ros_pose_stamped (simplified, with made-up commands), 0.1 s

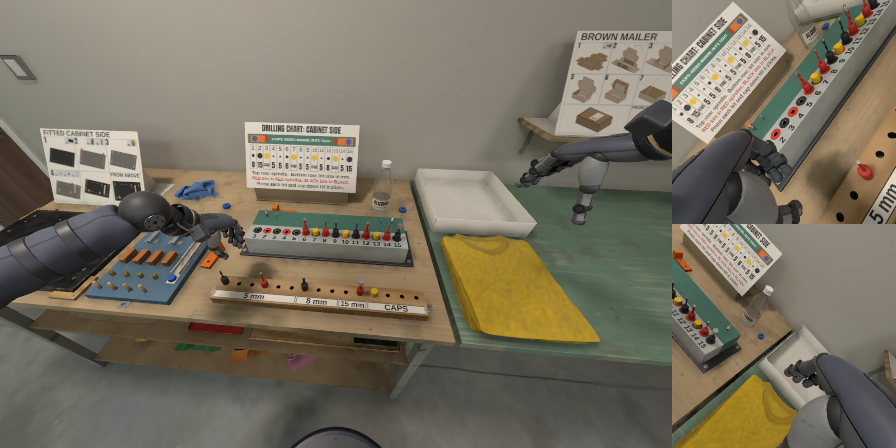R 480 -400 337, 0 0 -100, 98 17 0, 96, tips 15 -12 123, 21 106 124, 4 106 125, -13 107 122, -28 104 102. L 537 273 136, 0 0 -100, -89 46 0, 28, tips 15 -25 124, 21 -69 126, 4 -69 125, -12 -69 121, -27 -71 109. Base. Camera 134 0 580, 75 0 -66, -1 -100 0
right_pose: {position: {x: 0.4799, y: -0.3995, z: 0.3367}, orientation: {x: -0.643, y: -0.766, z: 0.000, w: 0.001}}
right_gripper: {position: 0.0960}
right_thumb: {thumb_x: 0.0150, thumb_y: -0.0120, thumb_z: 0.1231}
right_index: {index_x: 0.0211, index_y: 0.1057, index_z: 0.1242}
right_middle: {middle_x: 0.0040, middle_y: 0.1063, middle_z: 0.1253}
right_ring: {ring_x: -0.0125, ring_y: 0.1067, ring_z: 0.1216}
right_little: {little_x: -0.0282, little_y: 0.1044, little_z: 0.1022}
left_pose: {position: {x: 0.5369, y: 0.2725, z: 0.1364}, orientation: {x: -0.520, y: 0.854, z: -0.002, w: 0.001}}
left_gripper: {position: 0.0285}
left_thumb: {thumb_x: 0.0151, thumb_y: -0.0253, thumb_z: 0.1240}
left_index: {index_x: 0.0205, index_y: -0.0689, index_z: 0.1257}
left_middle: {middle_x: 0.0042, middle_y: -0.0686, middle_z: 0.1254}
left_ring: {ring_x: -0.0124, ring_y: -0.0688, ring_z: 0.1214}
left_little: {little_x: -0.0274, little_y: -0.0709, little_z: 0.1093}
base: {forward: 0.0000, left: 0.0000, turn_left: 0.000}

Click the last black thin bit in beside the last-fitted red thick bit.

right_pose: {position: {x: 0.4799, y: -0.4000, z: 0.3366}, orientation: {x: -0.643, y: -0.766, z: 0.000, w: 0.001}}
right_thumb: {thumb_x: 0.0149, thumb_y: -0.0120, thumb_z: 0.1231}
left_pose: {position: {x: 0.5141, y: 0.3046, z: 0.1103}, orientation: {x: -0.520, y: 0.854, z: 0.000, w: -0.001}}
left_gripper: {position: 0.0284}
left_thumb: {thumb_x: 0.0152, thumb_y: -0.0254, thumb_z: 0.1240}
left_index: {index_x: 0.0201, index_y: -0.0685, index_z: 0.1254}
left_middle: {middle_x: 0.0043, middle_y: -0.0685, middle_z: 0.1255}
left_ring: {ring_x: -0.0124, ring_y: -0.0689, ring_z: 0.1220}
left_little: {little_x: -0.0273, little_y: -0.0705, little_z: 0.1093}
